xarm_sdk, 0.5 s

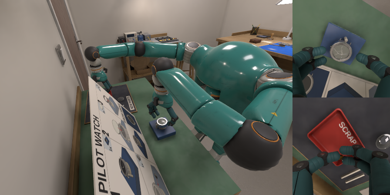R 645 -277 51, 0 0 -100, -83 56 0, 0, tips 0 -11 129, 12 5 130, -12 8 131. L 431 68 63, 0 0 -100, -38 93 0, 56, tips 0 37 135, 12 -36 136, -12 -36 136. Base. Camera 622 446 479, -26 -78 -57, -93 35 -5
right.set_servo_cartesian([645.1, -277.3, 50.8, -180.0, -0.2, -124.4])
right.set_gripper_position(1)
right.move_thumb(0.0, -10.7, 129.2)
right.move_index(11.5, 5.0, 129.7)
right.move_middle(-11.5, 8.1, 130.5)
left.set_servo_cartesian([430.8, 67.7, 63.3, 179.9, -0.2, -157.8])
left.set_gripper_position(379)
left.move_thumb(0.0, 37.3, 135.1)
left.move_index(11.5, -36.0, 135.8)
left.move_middle(-11.5, -36.0, 135.8)
base.move(0.0, 0.0, 0.0)

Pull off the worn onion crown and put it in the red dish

right.set_servo_cartesian([645.0, -277.1, 17.9, -179.9, 0.3, -124.4])
right.move_thumb(0.0, -9.0, 128.4)
right.move_index(11.5, 5.4, 129.9)
right.move_middle(-11.5, 4.4, 128.6)
left.set_servo_cartesian([430.8, 67.7, 50.6, 179.8, 0.0, -158.9])
left.set_gripper_position(380)
left.move_thumb(0.0, 37.3, 135.0)
left.move_index(11.5, -36.3, 135.8)
left.move_middle(-11.5, -36.3, 135.8)
base.move(-0.1, -0.1, 0.0)
